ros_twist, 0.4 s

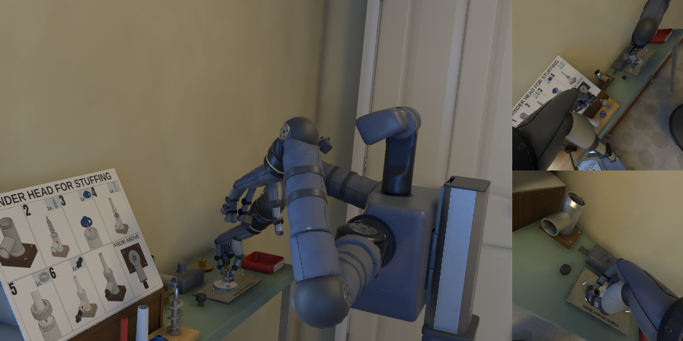R 459 51 82, 0 -1 -100, 100 0 0, 4, tips 15 33 124, 16 59 126, 7 45 63, -10 42 56, -22 42 51. L 251 350 317, 0 0 -100, -94 34 0, 96, tips 15 12 123, 21 -106 124, 4 -106 125, -13 -107 122, -28 -104 102. Base. Camera -261 1520 669, 40 -90 -19, -91 -42 7

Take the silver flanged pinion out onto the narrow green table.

right_twist: {linear: {x: -0.048, y: 0.148, z: -0.058}, angular: {x: 0.00, y: 0.00, z: 0.00}}
right_gripper: {position: 0.000}
right_thumb: {thumb_x: 0.000, thumb_y: 0.000, thumb_z: 0.000}
right_index: {index_x: 0.000, index_y: 0.000, index_z: 0.000}
right_middle: {middle_x: 0.000, middle_y: 0.000, middle_z: 0.000}
right_ring: {ring_x: 0.000, ring_y: 0.000, ring_z: 0.000}
right_little: {little_x: 0.000, little_y: 0.000, little_z: 0.000}
left_twist: {linear: {x: 0.000, y: 0.000, z: 0.000}, angular: {x: 0.00, y: 0.00, z: 0.00}}
left_gripper: {position: 0.096}
left_thumb: {thumb_x: 0.000, thumb_y: 0.000, thumb_z: 0.000}
left_index: {index_x: 0.000, index_y: 0.000, index_z: 0.000}
left_middle: {middle_x: 0.000, middle_y: 0.000, middle_z: 0.000}
left_ring: {ring_x: 0.000, ring_y: 0.000, ring_z: 0.000}
left_little: {little_x: 0.000, little_y: 0.000, little_z: 0.000}
cmd_vel: {linear: {x: 0.000, y: 0.000}, angular: {z: 0.000}}
